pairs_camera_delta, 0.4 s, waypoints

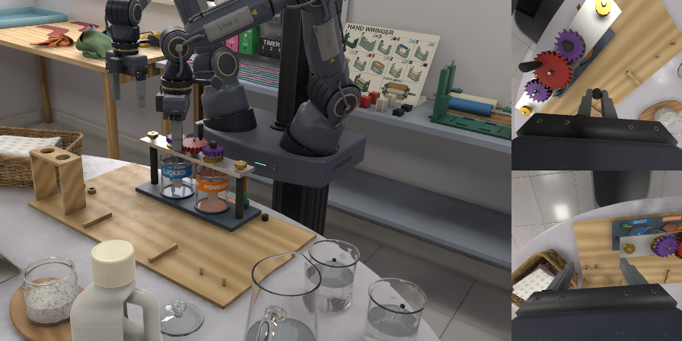R -335 -187 1401, -4 91 41, 80 27 -53, 85. L -178 -62 1211, -5 92 40, 2 40 -92, 16. Base. Camera 1385, 5 -91 -41

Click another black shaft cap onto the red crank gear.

R: position x=+0 y=+0 z=+0 | L: position x=+18 y=-39 z=+75 rotation rx=+1.4 ry=-19.8 rz=-9.4 grip=-16 | base forward=+0 left=+0 turn_left=+0.0
